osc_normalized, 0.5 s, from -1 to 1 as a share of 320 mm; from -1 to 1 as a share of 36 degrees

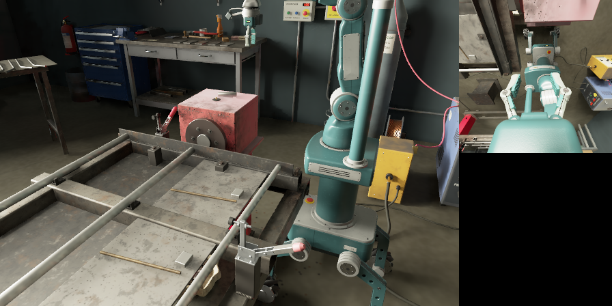R 397 84 1234, 0 0 -100, 2 -100 0, 50. Base. Camera -111 1343 1460, 39 -80 -46, -90 -43 -2

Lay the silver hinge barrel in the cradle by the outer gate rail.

[0.132, -0.196, -0.234, 0.002, -0.005, 0.189, -0.20, 0.000, 0.000, 0.000]
